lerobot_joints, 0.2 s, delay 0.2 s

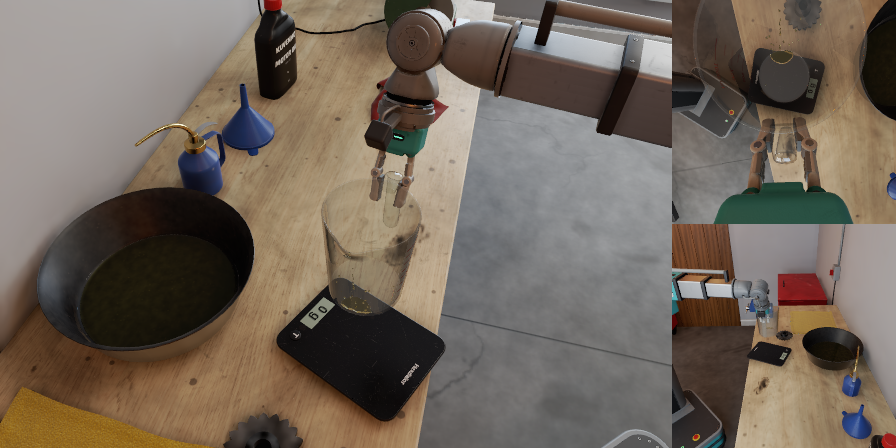R joints -36 92 92 22 -91 89, 541 450 272, -23 30 -92, 80 60 0, 20. Torso joints 853. Camera 101 787 792, 59 -35 -72, -50 -87 1
{"j1.pos": -36.0, "j2.pos": 91.5, "j3.pos": 91.5, "j4.pos": 22.4, "j5.pos": -90.5, "j6.pos": 89.3, "grip.pos": 29, "t1.pos": 852.9}

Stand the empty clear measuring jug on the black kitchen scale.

{"j1.pos": -36.0, "j2.pos": 91.7, "j3.pos": 91.7, "j4.pos": 22.5, "j5.pos": -90.5, "j6.pos": 89.3, "grip.pos": 0, "t1.pos": 840.4}
